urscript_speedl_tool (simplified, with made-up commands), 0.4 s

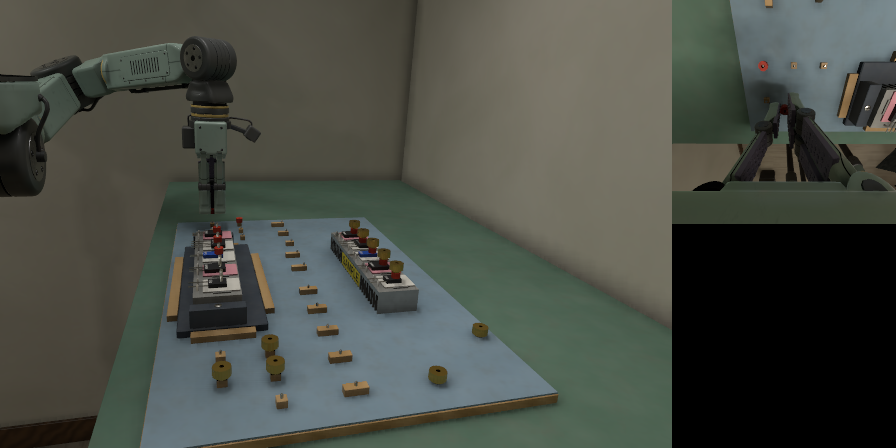R -213 226 827, 0 100 0, 26 0 -97, 9. Base. Camera 292, 1 29 96, 100 -5 0

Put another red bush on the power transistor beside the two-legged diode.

speedl(in_tool([0.003, 0.203, -0.077, 0.00, 0.00, 0.00]), a=5)
rq_move(239)
set_base([0.000, 0.000, 0.000])
